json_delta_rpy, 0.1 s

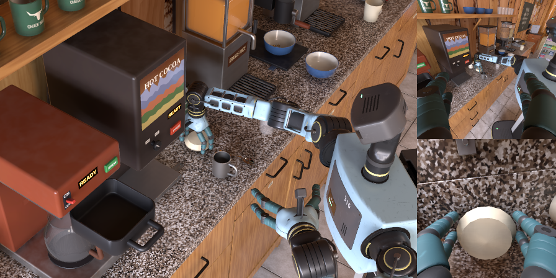R 388 -637 22, 0 0 -100, 64 -77 0, 84, tips 19 -51 132, 19 49 132, -19 57 131, -19 -57 131. L 338 138 565, -7 -95 -30, -100 7 2, 112, tips 19 66 131, 19 -66 131, -19 -66 131, -19 66 131. Camera 702 971 1547, -16 -72 -68, -98 18 4

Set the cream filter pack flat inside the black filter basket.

{"right": {"position": {"x": 0.1, "y": 0.5, "z": 0.8}}, "left": {"position": {"x": -0.2, "y": 0.4, "z": 0.0}}}
